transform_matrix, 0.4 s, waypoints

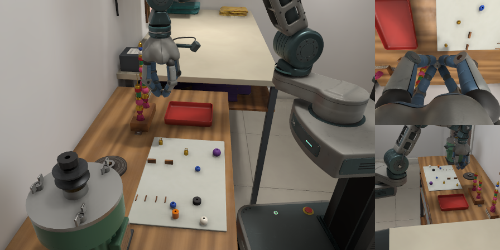R 571 -82 178, -1 1 -100, 84 55 0, 14, tips 0 -17 157, 16 0 157, 0 16 157, -16 0 157. Base. Camera 571 719 555, -8 -84 -53, -100 9 1
matrix: -0.548 0.837 -0.006 0.571 0.837 0.548 0.006 -0.082 0.008 -0.002 -1.000 0.178; gripper: 0.014; thumb: 0.000 -0.017 0.157; index: 0.016 0.000 0.157; middle: 0.000 0.016 0.157; ring: -0.016 0.000 0.157
base: 0.000 0.000 0.000

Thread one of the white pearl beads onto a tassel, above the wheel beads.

matrix: -0.574 0.819 -0.006 0.618 0.819 0.574 0.003 -0.211 0.006 -0.003 -1.000 0.217; gripper: 0.000; thumb: 0.000 -0.015 0.156; index: 0.012 0.000 0.155; middle: 0.000 0.011 0.155; ring: -0.012 0.000 0.155
